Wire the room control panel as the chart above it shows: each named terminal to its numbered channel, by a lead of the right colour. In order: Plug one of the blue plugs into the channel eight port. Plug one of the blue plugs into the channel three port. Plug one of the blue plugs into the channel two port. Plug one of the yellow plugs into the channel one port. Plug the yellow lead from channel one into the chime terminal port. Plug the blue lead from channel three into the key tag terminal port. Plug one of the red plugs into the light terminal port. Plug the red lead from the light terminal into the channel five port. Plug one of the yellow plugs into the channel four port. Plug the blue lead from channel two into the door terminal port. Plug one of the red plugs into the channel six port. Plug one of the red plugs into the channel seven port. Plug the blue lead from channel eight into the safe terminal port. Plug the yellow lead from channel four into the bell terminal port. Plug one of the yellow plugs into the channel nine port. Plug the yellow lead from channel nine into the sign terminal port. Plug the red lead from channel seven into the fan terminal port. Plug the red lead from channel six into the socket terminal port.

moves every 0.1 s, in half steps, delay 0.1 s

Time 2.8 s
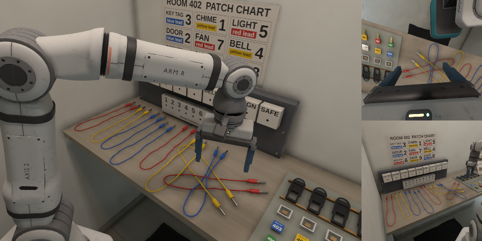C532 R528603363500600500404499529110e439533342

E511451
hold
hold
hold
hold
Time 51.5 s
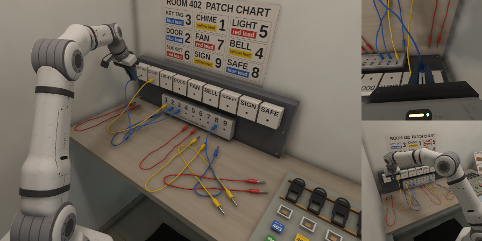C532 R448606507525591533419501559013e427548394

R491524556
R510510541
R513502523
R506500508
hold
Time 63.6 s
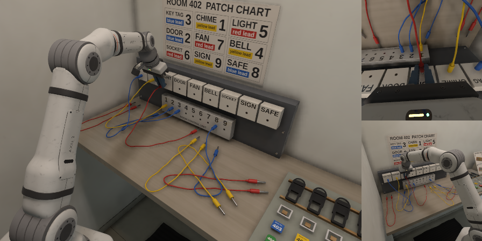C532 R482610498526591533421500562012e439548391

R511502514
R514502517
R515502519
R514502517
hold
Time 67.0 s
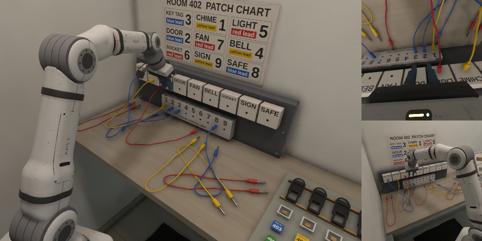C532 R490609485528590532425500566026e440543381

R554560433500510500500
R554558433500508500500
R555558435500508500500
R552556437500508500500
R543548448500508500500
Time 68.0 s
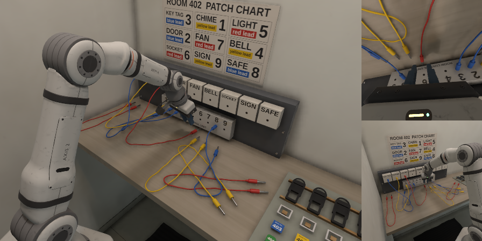C532 R512633459531590529433499575026e446541373

hold
R501502502
R508518507497500500500
R514538512
R522562521
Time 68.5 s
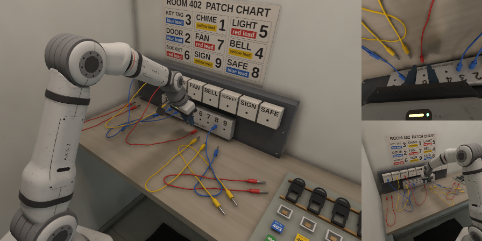C532 R513635460532591528433500575026e447541374

R524570524
R523564522
R517546515
R508524507
hold
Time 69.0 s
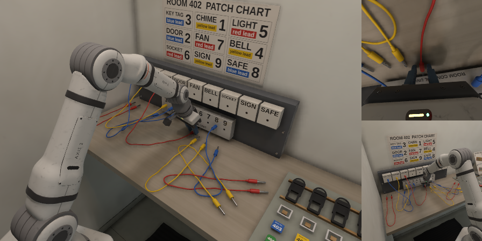C532 R518650465531591528433500575026e454548384

hold
R500498500500500500474
hold
hold
hold
hold
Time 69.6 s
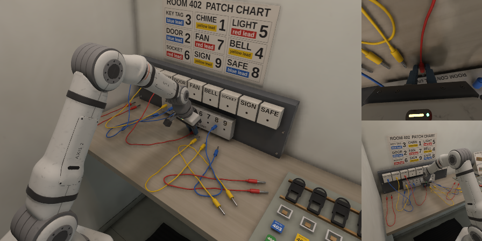C532 R518650465531591528433500575015e454548384

hold
R497498497
R487494487
R475486479
R468466477
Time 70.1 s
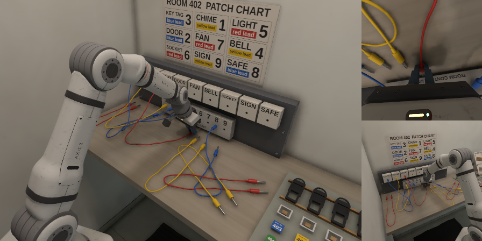C532 R517649464532591528433500575012e454548383

R468450482500498500500
R465448495500486500500
R462460507498476501500
R472474520498476501500
R489484527500482500500
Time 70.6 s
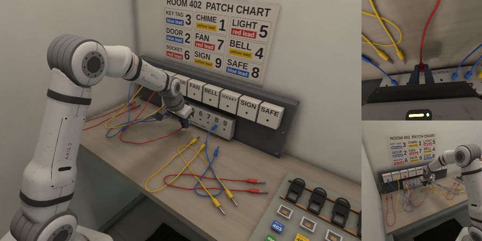C532 R508639462528591531426500567012e447542376

R507496531
R517502530
R513504520
hold
hold
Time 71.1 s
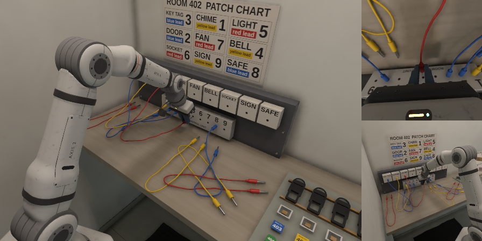C532 R509638468526591533422500563013e449544379

hold
hold
R501498502
R504496505500498500500
R506498508
R508500509
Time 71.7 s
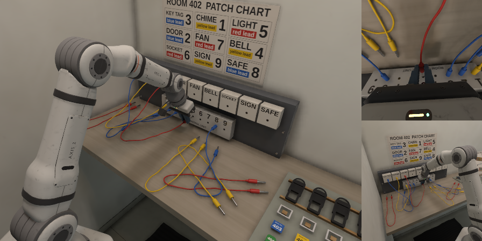C532 R510638469526591533422500562013e449544380

R508500509
R508498509
R508498509
R508500509
R508500509
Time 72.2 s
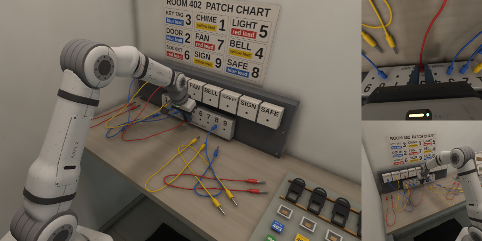C532 R511638471526591533421500562013e450546382

R508500509
R510500512
R511500514
R510500512
R510500512
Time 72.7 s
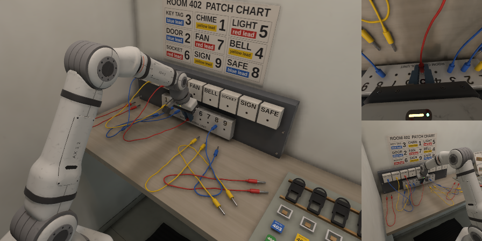C532 R513638473526591533421500562013e452547383

R514500517
R516500520
R520500525
R523500528
hold
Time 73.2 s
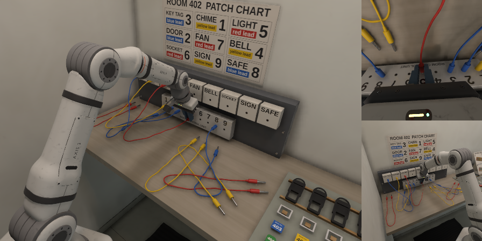C532 R513638474524592530421500562013e453548385

R508498509
R501498502
R499498498
R497498497
hold
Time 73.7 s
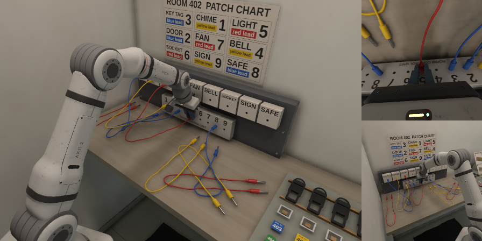C532 R515638476526591532421500562013e453549385

hold
R499498498
hold
hold
hold
R500498500
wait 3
R500500500500500500514
hold
hold
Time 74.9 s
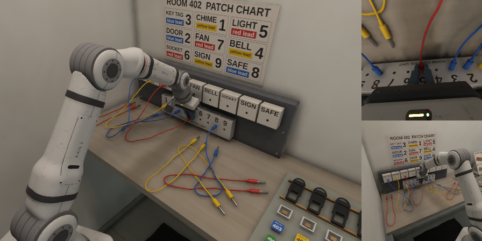C532 R515638476526591533421500562015e453549385

hold
R497494497
R492478491
R488462479
R486454460
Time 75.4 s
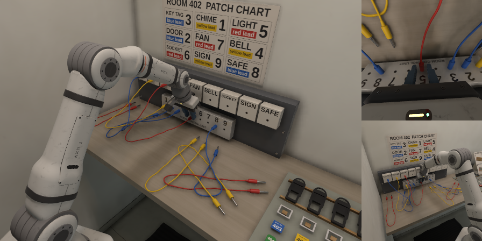C532 R514635475526591533421500562027e452548384

R488458443
R490476421501502502500
R493492403
R496500396
R496504403
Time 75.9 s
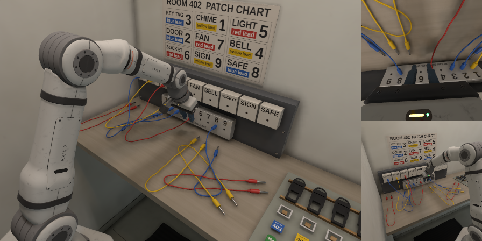C532 R511629456526591534422499563027e446540371

R500514423500502500500
R504524448
R508532478
R510532500
R507522505
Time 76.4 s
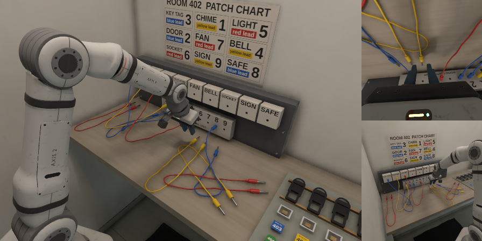C532 R512634442526590534422499563027e443536361

hold
hold
R500500500
hold
hold
R505516506
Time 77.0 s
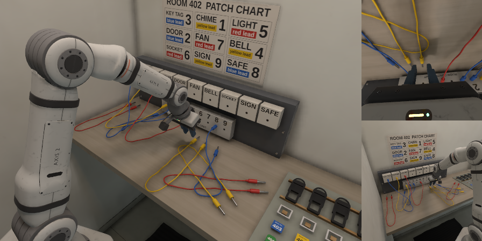C532 R512636443526591533422499563027e444537363

R510532512
R515552519
R518556522499502498500
R515552519
R513538516
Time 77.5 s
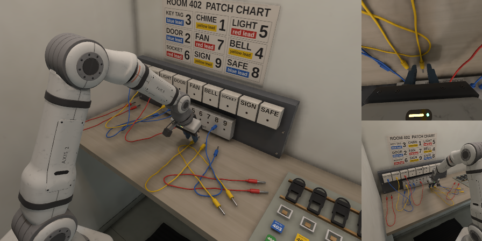C532 R516646447527591532423500564027e449540369

R506518508
hold
hold
R499500498500500500474
R500500500
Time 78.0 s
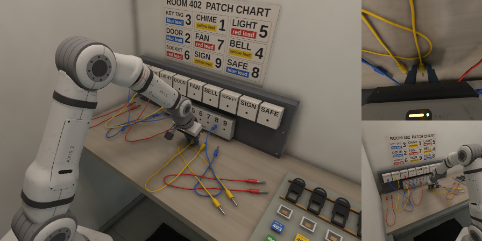C532 R517650448527591533423500564027e452542373

hold
hold
hold
hold
R499496498
R494480492
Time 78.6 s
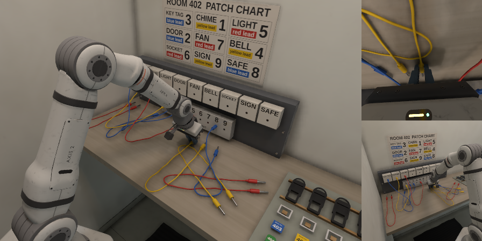C532 R517650448527591532423500564013e452542373

R487460487
R478436489
R470422498
R464422526
R461434557500498500500
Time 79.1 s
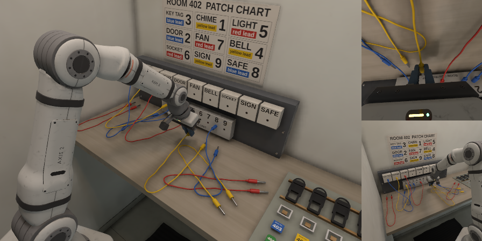C532 R512636447527591533423500564013e446538366

R462448580
R461454585
R462460584501498502500
R469472576
R480500558
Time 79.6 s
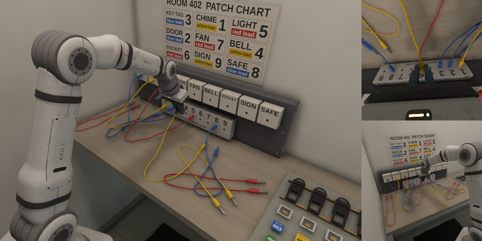C532 R502624466526591533422500563013e442539371

R492528538
R501552520
R504560512
R505556506
R504546505
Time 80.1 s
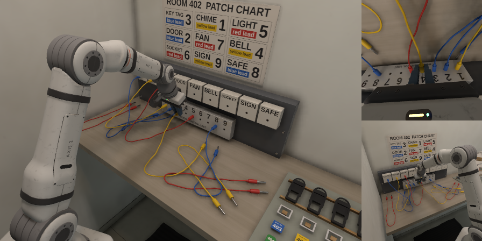C532 R501633474526591533422500563013e445543380

R503526503
hold
hold
hold
hold
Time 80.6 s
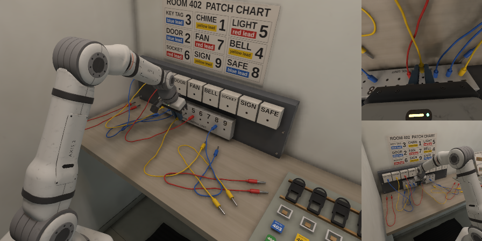C532 R501638475526591533422500563013e446545382

hold
hold
hold
R504498502500498500500
R507498505
R506498508
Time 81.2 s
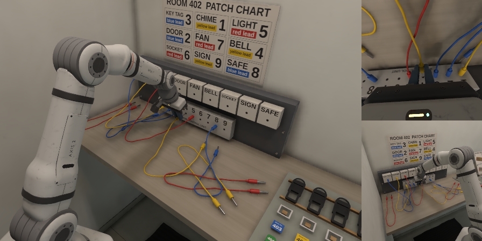C532 R502638475526591533422500562013e446545382

R506498508
R508498509
R508500509
R509500511
R509500511
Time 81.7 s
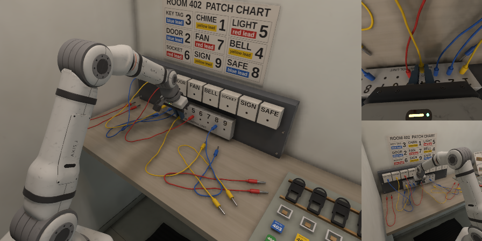C532 R504638477525591533421500562013e448546384

R509500508
R510500510
R510500512
R510500512
R510500510
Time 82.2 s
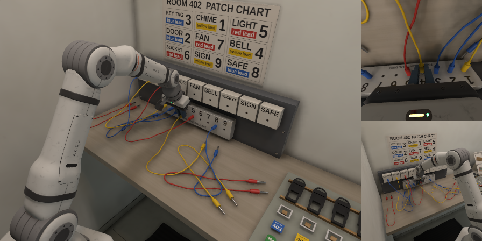C532 R505638479525591533421500562013e449547386

R513500513
R514500514
R515500519
R518500522
R515500516
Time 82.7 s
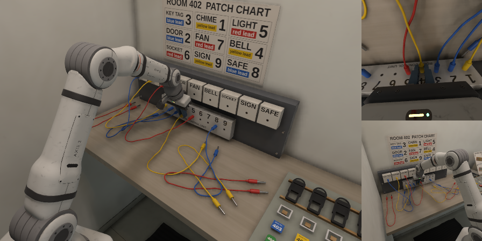C532 R507638481525591532421500562013e450549388

R509500508
R504500502
R502500499
R499500496
hold
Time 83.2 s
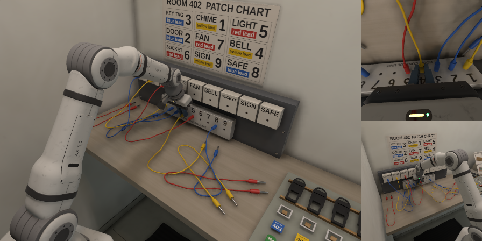C532 R507638482526591533421499562013e450549388

hold
R499498498500500500500
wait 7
R500498500500500500513
hold
hold
R499500498
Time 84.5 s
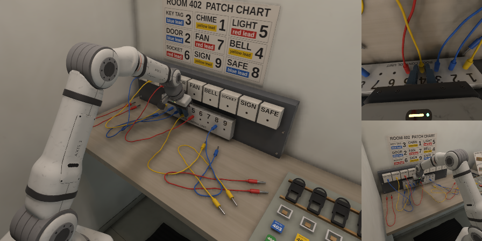C532 R507638482526591534421499562023e450549388

hold
R495486494
R490464485499500498500
R478434482499504498500
R464410488500510500474
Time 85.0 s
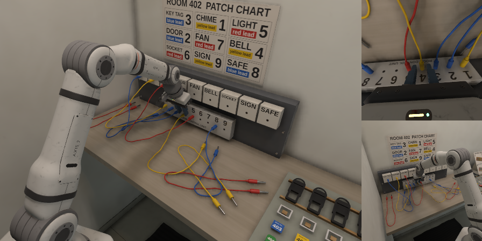C532 R506633480526590533421500562026e449547386

R449400500502516499500
R434406510502520496500
R414426518502522496500
R401446521503522497500
R392468523503522497500
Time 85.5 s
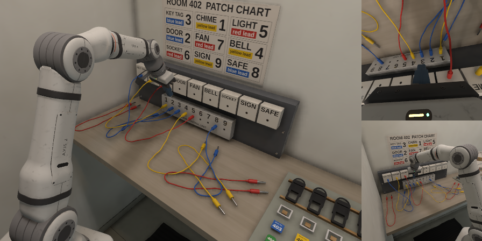C532 R489612481533589530432501574000e439541379

R388486523503522497500
R385498526502522496500
R385500526503522497500
R401504523503520497500
R427514521503518497500
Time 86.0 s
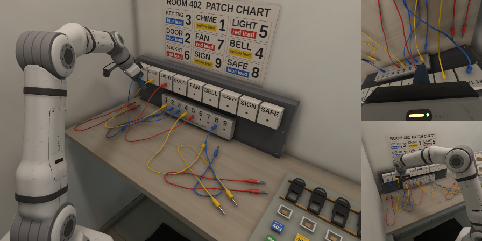C532 R460608488542587525448501585000e428541382

R461526516502516499500
R491534515502512499500
R508530509500508500500
hold
hold
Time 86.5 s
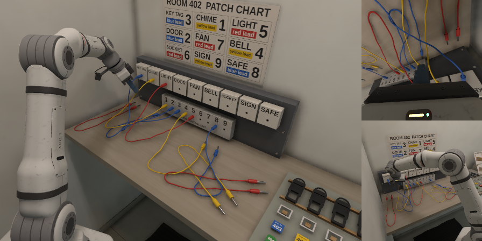C532 R454615491546587521458500591000e424545388

hold
hold
R502504499
R510514497502498499500
R522526498502496499500
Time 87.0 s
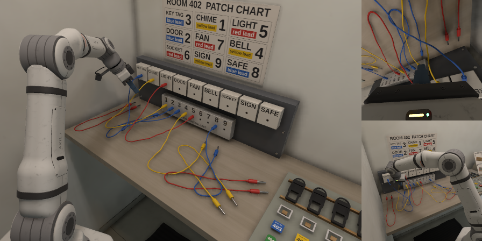C532 R455616491545587521458500591000e424545389

R529540505
R532552511
R530558515
R528558513
R528558513
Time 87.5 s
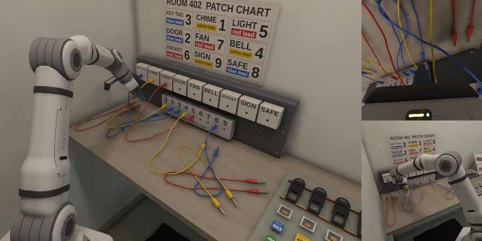C532 R462627493546586522456500590000e427547392

R530558515
R530558515
R530556515
R527550511
R522540511500500500526
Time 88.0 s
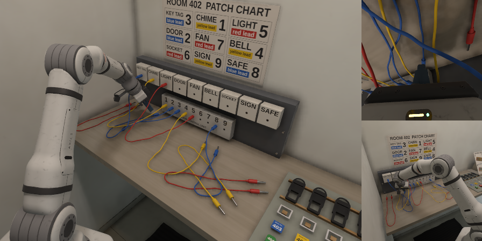C532 R470642497546586522457500590000e430553400

R511522507
R504508502
hold
hold
hold
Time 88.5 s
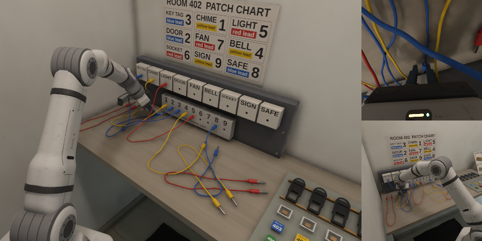C532 R472646498546586522457500590025e432555403

hold
hold
R508506507501510502500
R516512513501518502500
R521518516500522500500
R518514513500520500500
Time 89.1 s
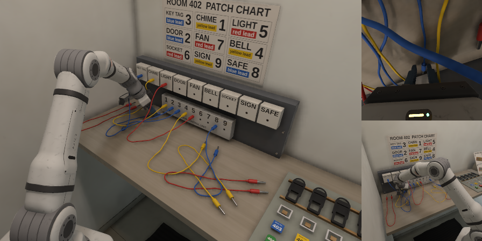C532 R474648499547586519464500593026e433557405

R511508507500512500500
hold
hold
R500498500500500500474
hold
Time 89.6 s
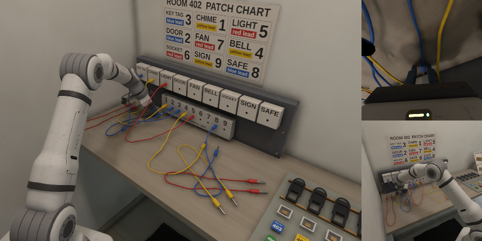C532 R475649501548586515471500596026e434561409

hold
hold
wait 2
R499500498
R484496493
R467488488
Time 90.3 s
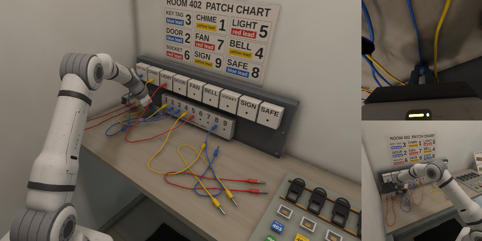C532 R475649501548586515471500596013e434561409

R457466485
R457446485
R452424485
R448410483
R445400483
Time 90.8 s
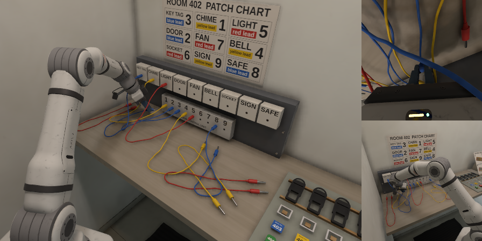C532 R466639497548586515471500596013e429555403

R448400483
R457402481
R470410478
R503426475500488500500
R536444471500474500500
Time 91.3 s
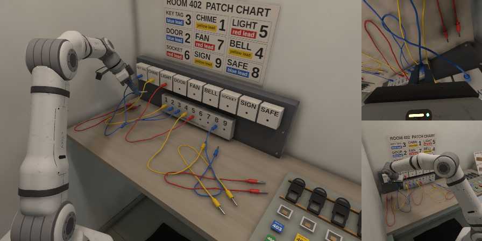C532 R454615493548586515471499596013e423547393

R568458463500464500500
R581468460500462500500
R585478462500462500500
R585488465500462500500
R586508464500462500500
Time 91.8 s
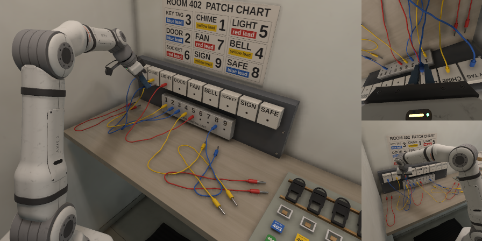C532 R469604484541587528444499583013e429539377

R586524464500464500500
R576530477499470498500
R562524494499476498500
R547516514499486498500
R536508522
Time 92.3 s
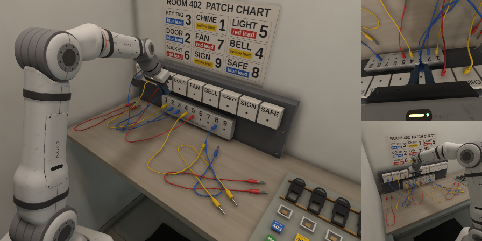C532 R489609477531587539423499564013e436538371

R521502519
hold
hold
hold
hold
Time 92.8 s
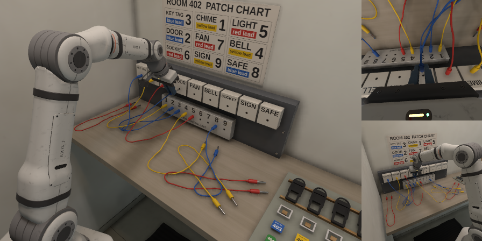C532 R494610481531587539422500562013e439540375

hold
R500500503
R502500506
R506500508
R508500509
R508500509
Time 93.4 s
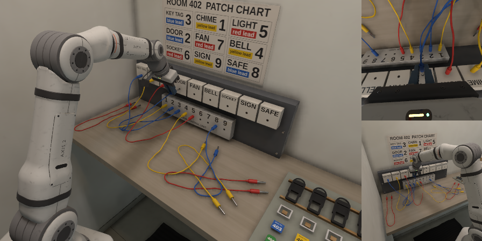C532 R494610482531587539422500562013e439540376

R508500509
R508500509
R508500509
R508500509
R509500511
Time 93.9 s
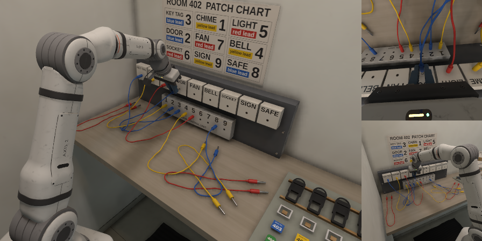C532 R496610484531587539422500562013e440541378

R510500512
R510500512
R510500512
R511502514
R514502517
